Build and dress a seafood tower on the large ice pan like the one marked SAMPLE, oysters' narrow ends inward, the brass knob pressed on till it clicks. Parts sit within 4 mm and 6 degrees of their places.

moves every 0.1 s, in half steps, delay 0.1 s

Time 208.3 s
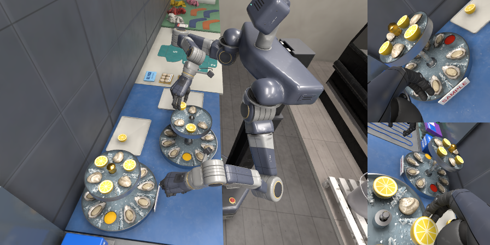C547 R512658428500600500441500419040t515518624i524574625m506574625r490543556l478542551e508618525 L508678329500600500597500475043t515482624i524424625m506424626r490460566l479461559e595670329

R504522498t502510499
R504542496502500500500
R502542498
R500532500
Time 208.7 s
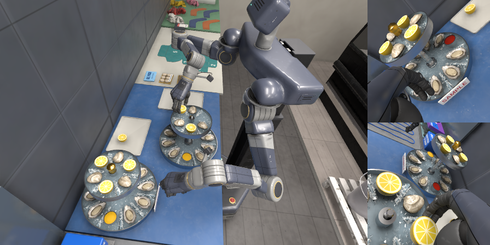C547 R512664427500600501441501419040t516518624i524574625m506574625r490543556l478542551e508621524 L508677329500600500597500475043t515482624i524424625m506424626r490460566l479461559e595670329

R502522502
R502514504t500508499i499496499m500497499
R502508502t500503500i500499500m500499500
Rt500499500i500501500m500501500
